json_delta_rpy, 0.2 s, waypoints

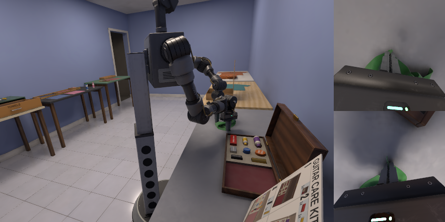R 472 -56 14, 1 0 -100, -99 -16 -1, 3. L 468 103 14, 0 0 -100, 96 28 0, 3. Base. Camera -142 -1065 546, 17 93 -32, 98 -20 -6

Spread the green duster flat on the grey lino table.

{"right": {"position": {"x": 0.7, "y": -2.7, "z": -2.1}, "rotation": {"roll": -0.3, "pitch": 0.6, "yaw": 0.0}, "grip": 0.00}, "left": {"position": {"x": -0.6, "y": 1.2, "z": -2.1}, "grip": 0.00}}
